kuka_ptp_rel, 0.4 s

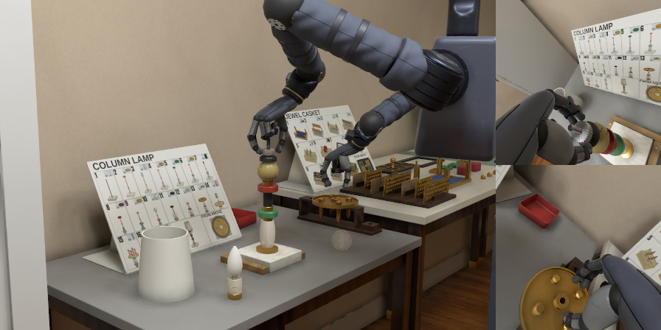R joints 82 71 -116 127 25 -59 91, 448 -296 133, 0 0 -100, 99 -16 0, 44, tips 15 17 125, 24 76 126, 6 76 125, -10 41 66, -21 39 59. L joints 120 22 -121 118 79 -86 133, 484 120 301, 0 -1 -100, -75 -67 1, 35, tips 15 -22 124, 24 -72 125, 6 -72 125, -10 -43 57, -22 -42 53. Torso joints 729. Base. Camera -209 1562 560, 45 -87 -19, -89 -46 0

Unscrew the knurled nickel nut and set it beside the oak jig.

R: PTP_REL {A1 -0.04, A2 0.08, A3 -0.02, A4 0.04, A5 -0.11, A6 0.04, A7 0.04}
R: GRIP(44.2)
L: PTP_REL {A1 2.12, A2 16.12, A3 -4.06, A4 7.56, A5 -14.71, A6 27.20, A7 -42.71}
L: GRIP(35.5)
L: SET_ring({ring_x 0.1, ring_y 1.7, ring_z 5.3})
L: SET_little({little_x 0.0, little_y 1.4, little_z 3.4})
